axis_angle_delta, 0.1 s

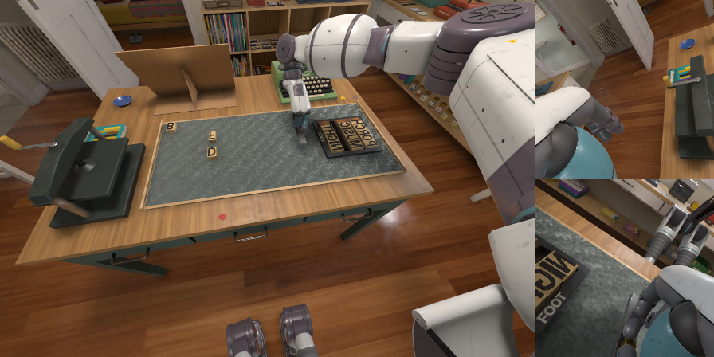R 747 -259 73, 0 0 -100, -100 8 0, 0, tips 25 46 133, 27 76 135, 9 56 78. L 370 563 395, 0 0 -100, -88 -48 0, 119, tips 22 14 152, 30 -130 154, 6 -130 154. Base. Camera 220 -16 563, 53 -12 -84, -23 -97 0

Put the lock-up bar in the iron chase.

right position: -1.9 -5.1 0.0; rotation: -0.07 0.61 0.79 0.3; thumb: 0.2 1.3 -0.7; index: 0.2 -1.5 -0.7; middle: 0.0 0.0 0.0
left position: 0.0 0.0 0.0; rotation: 0.82 0.56 0.11 0.1
base: 0.0 0.0 0.0
